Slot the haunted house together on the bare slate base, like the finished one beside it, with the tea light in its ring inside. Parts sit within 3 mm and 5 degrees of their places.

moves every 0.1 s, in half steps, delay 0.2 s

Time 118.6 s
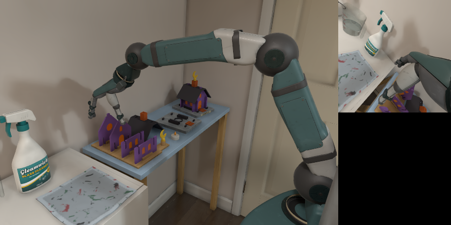C523 R452595441500600500407500538096t515488623i521606624m504606625e562534400

hold
R500498500
R500490500e500490500
R500478500e500476500
R502466501e500464500
R502458501e500460500
R500450500e500458500
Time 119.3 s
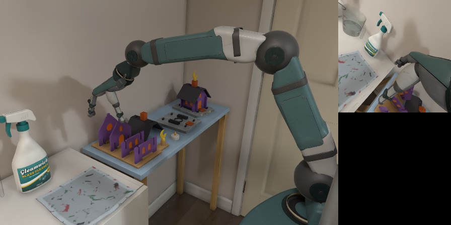C523 R452591440500600500407500538096t515488623i521606624m504606625e562529400

R500446500e500456500
R500452500e500456500
R500456500e500456500
R500458500e500456500
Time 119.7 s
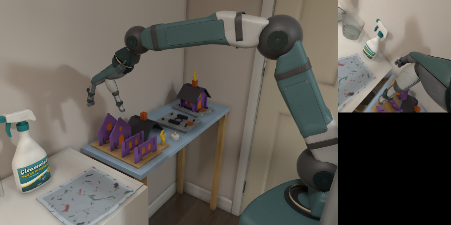C523 R452582440500600500407500538096t515488623i521606624m504606625e562523400

R500456500e500456500
R500456500e500456500
R500454500e500456500
R500458500e500456500
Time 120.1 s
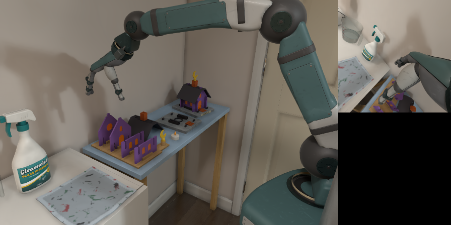C523 R452573440500600500407500538096t515488623i521606624m504606625e562514400

R500458500e500456500
R500456500e500456500
R500456500e500456500
R502458501e500456500
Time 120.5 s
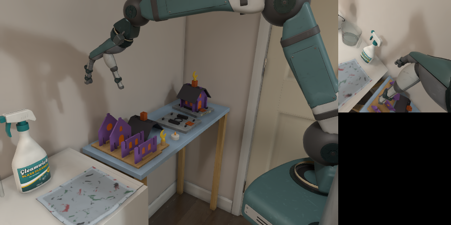C523 R452564440500600500407500538096t515488623i521606624m504606625e562504400

R502456501e500456500
R500456500e500456500
R500456500e500456500
R500456500e500456500
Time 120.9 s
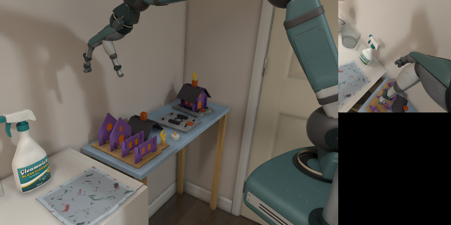C523 R452555441500600500407500538096t515488623i521606624m504606625e562495400

R500458500e500456500
R500464500e500456500
R500474500e500464500
R500486500e500480500
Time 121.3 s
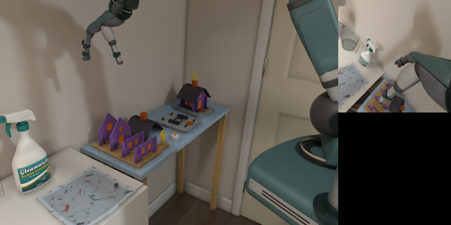C523 R452545440500600500407500538096t515488623i521606624m504606625e562484400

hold
hold
hold
B504500494
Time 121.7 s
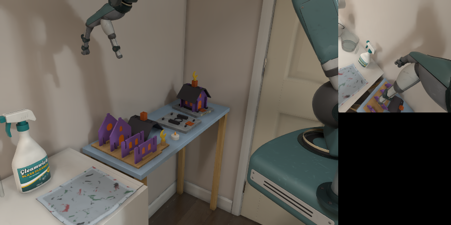C523 R452542440500600500407500538096t515488623i521606624m504606625e562481400

B510500484
B518500471
R500502507 B525499459
B532499448
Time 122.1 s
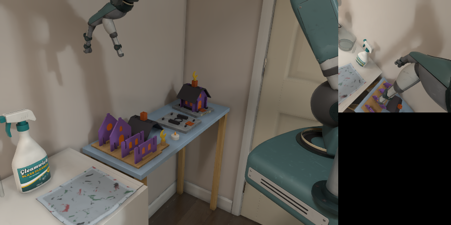C523 R453542447500600500408500540096t515488623i521606624m504606625e561481402

B537498440
R501500503 B542497433
B546497426
B549497424
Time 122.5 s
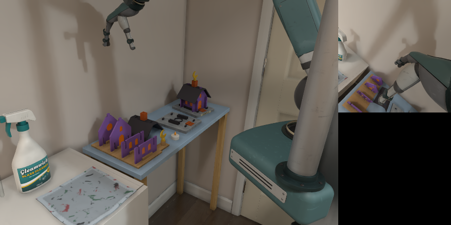C523 R461542488500600500417500556096t515488623i521606624m504606625e560481425

B551496420
B551496418
B550496420
B548496425
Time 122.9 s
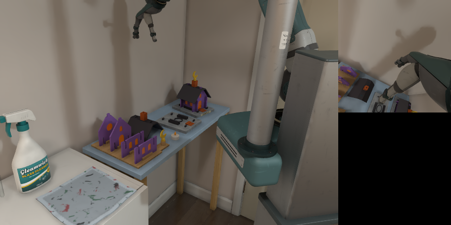C523 R479542531500600500431500572096t515488623i521606624m504606625e562481446

B545497429
B542497435
B537498442
B531498451
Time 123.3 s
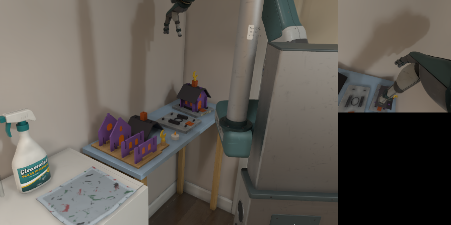C523 R507542573500600500448500585096t515488623i521606624m504606625e570481472

B524499462
B517499473
R499498497 B510499485
R498498496
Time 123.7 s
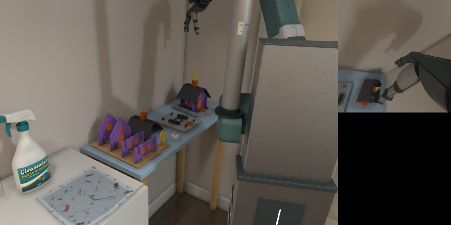C523 R529542595500600500460500591096t515488623i521606624m504606625e579481488

R498498496
hold
hold
hold
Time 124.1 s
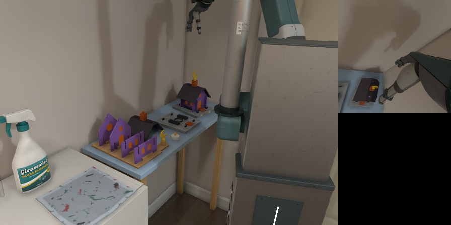C523 R531542597500600500461500592096t515488623i521606624m504606625e580481491

R500500500
hold
hold
hold
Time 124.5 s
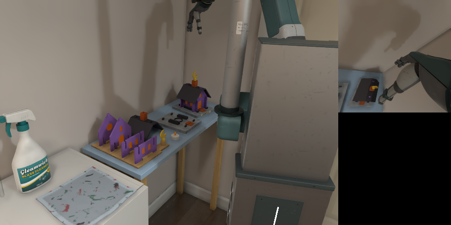C523 R531542597500600500461500592096t515488623i521606624m504606625e581481491

R496516484500498500500t500510501i500490501m500489500 B500500500
R492536467501494498500t500512501i500488501m500488500
R487552452501492498500t500512501i500486501m500488500
R483564443501490498500t500512500i500489500m500488500
R480576432501488498500t500512500i500489500m500488500
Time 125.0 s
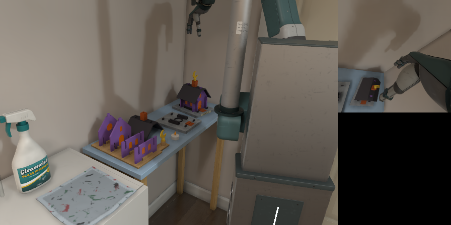C523 R531546594500600500459500591087t515496624i521597626m504598625e581480489

R479580427501488498500t500504500i500499500m500499500
R476584423501488498500t501515499i500491499m500496499
R476584423498486499500t500503500i500498500m500498500
R476584423498486499500t501515499i500489499m500492499
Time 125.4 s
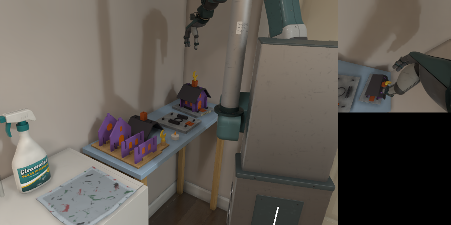C523 R527561581501600501452499588062t515508624i521585626m504586625e581478483

R476584423500486500500t499497500i500501500m500497500
R476586423500486500500
R476584423500486500500
R476584423500486500500
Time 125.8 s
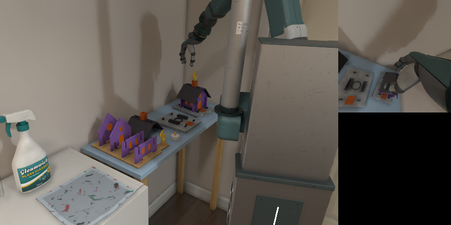C523 R523579565502600502444500583047t516518624i521578625m504582625e580477480

R476584423498486499500
R476584423497486501500t500499500
R476586423499486502500
R477586421499486502500
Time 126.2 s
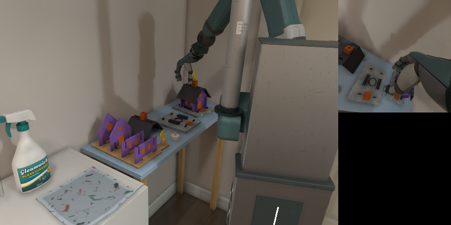C523 R518599547502600502434500576056t515512624i521582625m504582625e573480483

R476586423499486502500
R478586424497486501500
R479586427497486501500
R480578437498488503500
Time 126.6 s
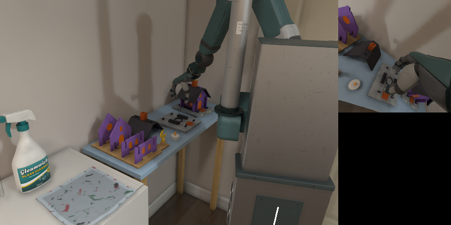C523 R514614534501600502428500569056t515511624i521582625m504582625e565484486

R484570446498490503500
R490558466
R494544483
R497524493
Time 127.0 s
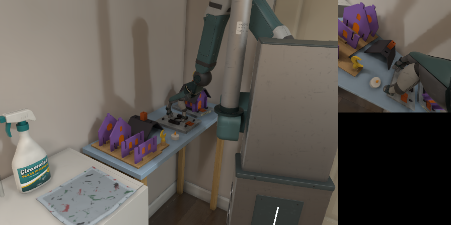C523 R510631521500600501422500563056t515511624i521582625m504582625e552493491

hold
R500500500
hold
R500502500
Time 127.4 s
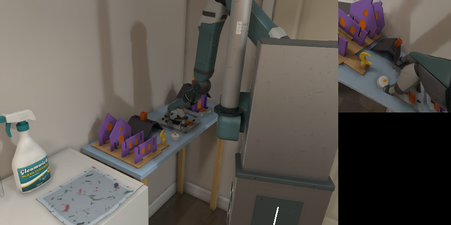C523 R509637519500600500422500562056t515511624i521582625m504582625e547498493

R500508500
R498518499
R498528499
R500532500
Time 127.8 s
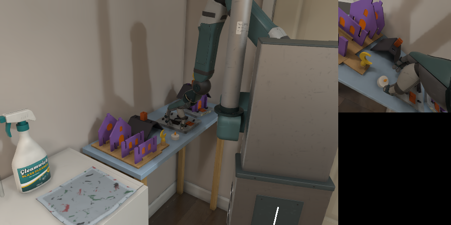C523 R509638519500600500422500562056t515511624i521582625m504582625e547499494

R500532500
R500530500
R500526500
R500522500
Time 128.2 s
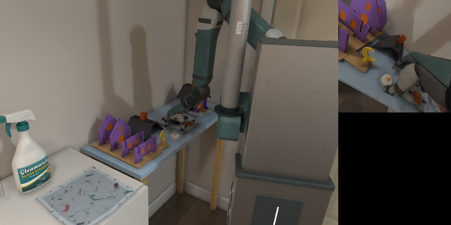C523 R509644519500600500422500562056t515511624i521582625m504582625e543504496

R500518500
R500512500
R500506500
hold
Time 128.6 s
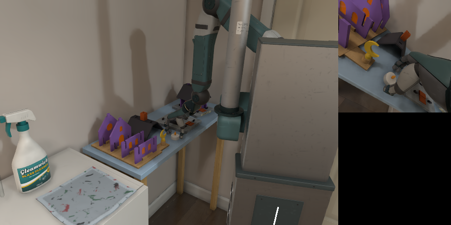C523 R509649519500600500422500562056t515511624i521582625m504582625e541509498

hold
hold
Rt500505500i500495500m500495500
hold
Rt500505500i500495500
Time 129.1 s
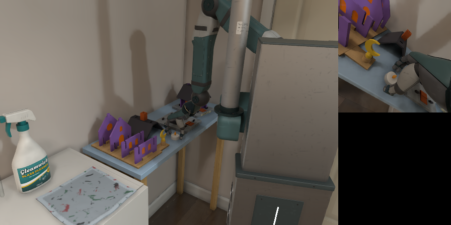C523 R509650519500600500422500562056t515511624i521582625m504582625e540509499

Rt500504500i500495500m500496500
Rt500504500i500495500m500496500
Rt500504500i500495500m500496500
Rt500504500i500495500m500496500
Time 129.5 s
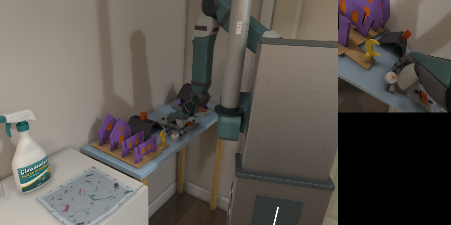C523 R509650519500600500422500562044t515517624i521576625m504576625e540509499

Rt500504500i500495500m500496500
Rt500504500i500495500m500496500
Rt500504500i500495500m500496500
Rt500499500i500501500m500496500
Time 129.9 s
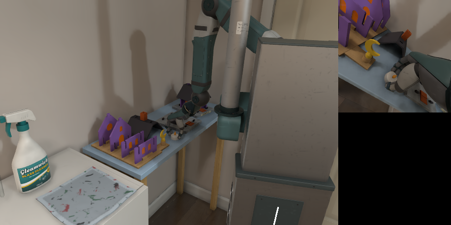C523 R509650519500600500422500562034t515521624i521570625m504571625e540509499

Ri500501500m500496500
Rt500505499i500496499m499500500
Rt501512498i500493499m500500499
Rt501510499i500494499
Rt501509498m501498499
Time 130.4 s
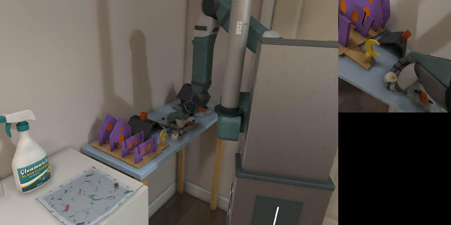C523 R509650519500600500422500562032t515521624i521568625m504569625e540509499

Ri499494498
Rt500510498i499493498m500496499
hold
hold
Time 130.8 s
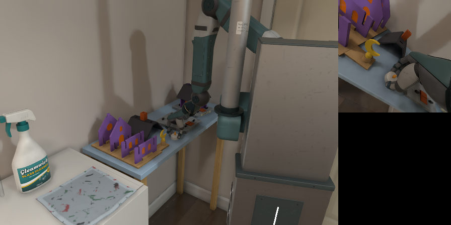C523 R509650519500600500422500562030t515523624i521568625m504569625e540509499

R502484501t501511498i500492498
R502466508
R503456530501504498500
R505460557501510498500
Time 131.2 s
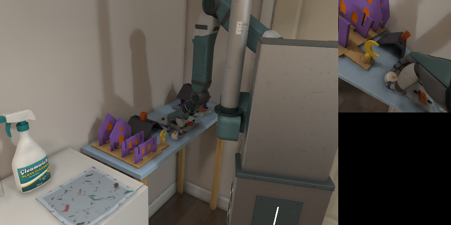C523 R509648519500600500422500562030t515523624i521567625m504569625e541508498

R510466585500516500500t501511498
R513474603500520500500
R512480612500520500500t501512497m500496499
R512484612500520500500t501513497i499492498
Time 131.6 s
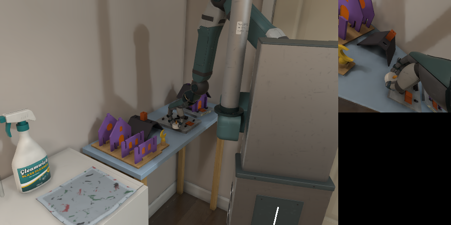C523 R510640532500600500427500569030t515524624i521567625m504569625e548502499

R514490602500518500500
R513498587500516500500
R511514560502510501500
R507524535502506501500
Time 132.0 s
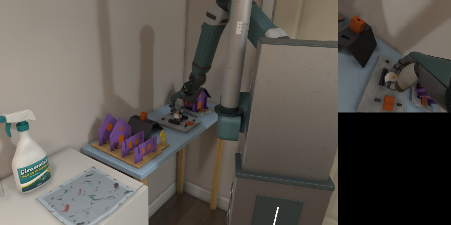C523 R512637554500600500437501578029t515524624i521567625m504569625e554503506

R505518515
hold
hold
hold
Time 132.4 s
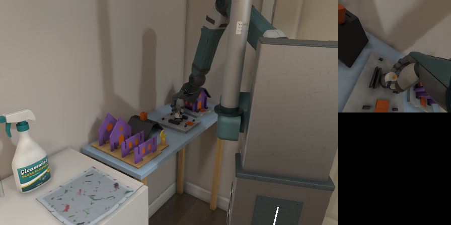C523 R513641560500600500441500580029t515524624i521567625m504569625e554507511

R499510497
R499516495
R500518496
R501514498
